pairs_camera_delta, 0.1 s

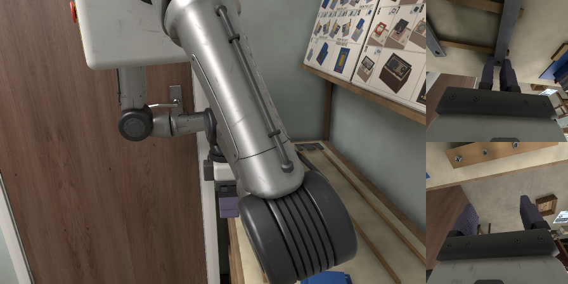R 33 126 703, 5 94 35, 2 34 -94, 77. L 97 81 1098, 6 94 34, 3 34 -94, 15. Base. Camera 489, -5 -94 -34

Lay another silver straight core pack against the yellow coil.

L: position x=-1 y=-2 z=-2 grip=-15 | base forward=+0 left=+0 turn_left=+0.0
